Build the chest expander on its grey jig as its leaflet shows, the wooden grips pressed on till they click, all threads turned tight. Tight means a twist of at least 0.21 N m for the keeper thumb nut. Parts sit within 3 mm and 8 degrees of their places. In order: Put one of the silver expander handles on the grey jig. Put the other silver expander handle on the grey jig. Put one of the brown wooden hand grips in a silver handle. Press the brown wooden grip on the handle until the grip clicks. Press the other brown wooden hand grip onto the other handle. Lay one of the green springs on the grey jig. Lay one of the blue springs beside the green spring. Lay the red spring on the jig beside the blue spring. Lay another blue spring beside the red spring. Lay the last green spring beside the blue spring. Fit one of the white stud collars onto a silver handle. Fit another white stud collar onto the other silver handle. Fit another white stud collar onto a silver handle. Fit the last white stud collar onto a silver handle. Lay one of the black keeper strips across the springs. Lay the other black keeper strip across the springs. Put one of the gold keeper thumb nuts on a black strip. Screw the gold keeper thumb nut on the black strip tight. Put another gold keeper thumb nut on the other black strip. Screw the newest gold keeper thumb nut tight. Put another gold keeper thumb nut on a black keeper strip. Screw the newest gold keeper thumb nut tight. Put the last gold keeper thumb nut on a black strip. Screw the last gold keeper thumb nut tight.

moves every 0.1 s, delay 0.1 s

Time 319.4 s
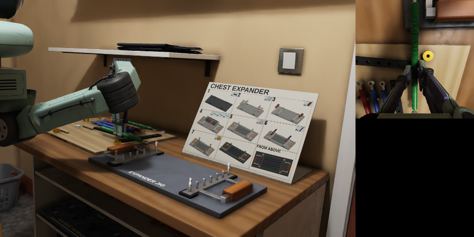C510 R449571559500600501432500427015e462524472

R505491471
R507489461
R510489452500499500500
R512490447
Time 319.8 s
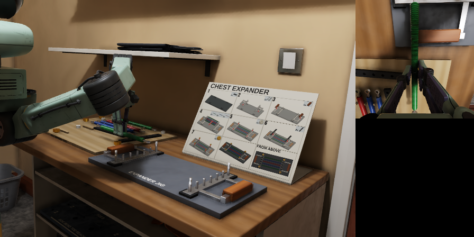C510 R452567544500600501432500426015e457523458

R514492447
R515495448e468502458
R517497447499499500500e464498461
R518498448e464498466
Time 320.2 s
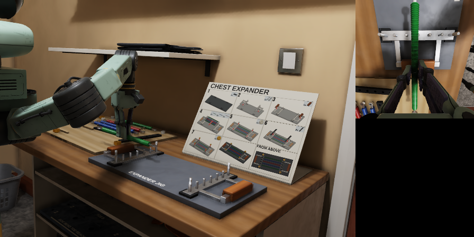C510 R459564521500600501433500426015e446526437

R520499448e461494469
R522500449e465498474
R522500452e470499480
R522501455e473496485
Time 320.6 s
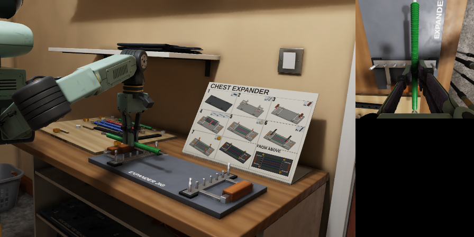C510 R469564499500600501433501425015e431526422

R521501460499499500500e481499489
R515501473e491502494
R509502485
R504502494
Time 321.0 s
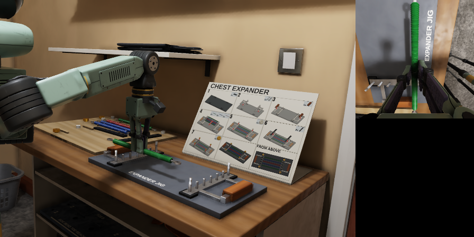C510 R477564484499600500434500425015e423526417

hold
hold
hold
R511502490
R522505479
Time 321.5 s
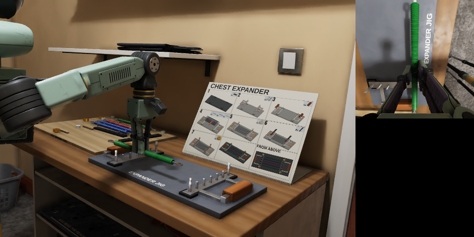C510 R478565484500600500434500425015e422526416

R524507478
R519506482e500500500
R514506487e497493501
R509506491e496492501
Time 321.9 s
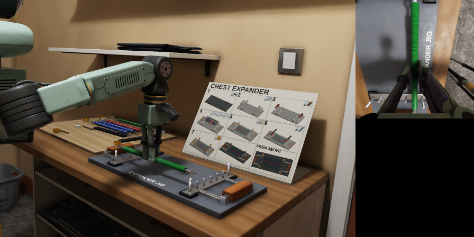C510 R488568475499600500434500425015e423528416

R505508496e498498500
R502510499e499503498
R500510500
R500508500
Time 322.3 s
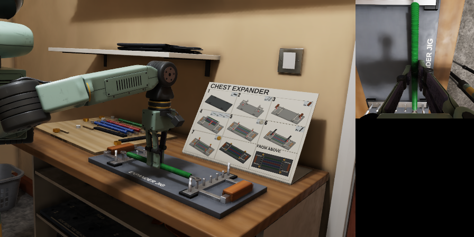C510 R490571473500600500434500425015e422527416

R500508500
R500507500
hold
hold
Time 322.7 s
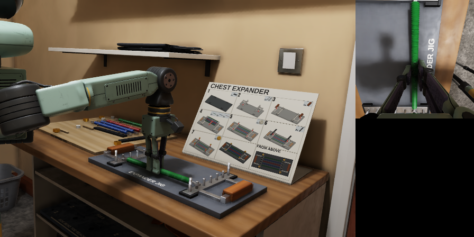C510 R490575473500600500434500425015e422529415

hold
R500500501
hold
R500502500
R500503500500500500510
R500503500500500500505
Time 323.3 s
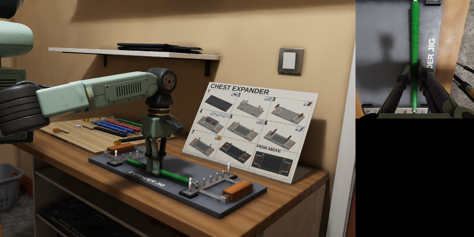C510 R490576473500600500434500425015e422529415

R500502500
hold
R500497500
R500488502
